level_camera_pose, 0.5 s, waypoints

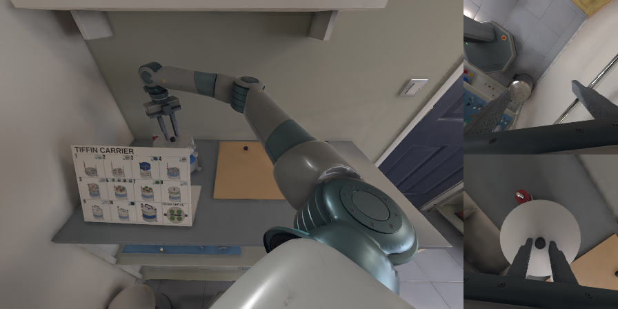R -275 408 591, 0 100 0, 74 0 67, 34. L -496 267 -369, 0 100 0, -71 0 -70, 128. Base. Head -45 41. Camera 1460, 0 66 75, 100 0 0
R431602398500600500574500567034 L376567158500600500429500430128 B500500500 E500500

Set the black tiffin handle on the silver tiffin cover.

R451588399501600500575500567034
